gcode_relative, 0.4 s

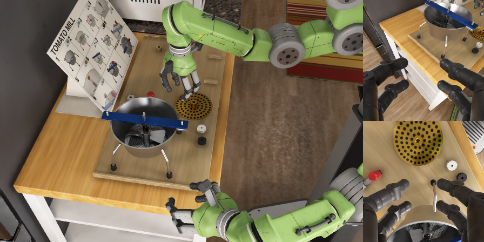R 472 -242 159, 0 0 -100, -60 80 0, 38, tips 19 -27 147, 18 27 147, -18 27 147, -18 -27 147. L 534 167 222, 38 -72 -58, -88 -47 0, 44, tips 18 30 146, 18 -30 146, -18 -30 146, -18 30 146. Base. Camera 629 595 1003, -12 -64 -76, -98 19 0

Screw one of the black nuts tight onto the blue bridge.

T1 G91 G1 X-36.3 Y24.7 Z-54.3 A0.3 B-0.3 C43.3 S37.9
T2 G91 G1 X0.1 Y0.3 Z-0.1 A0.0 B0.0 C0.0 S44.5
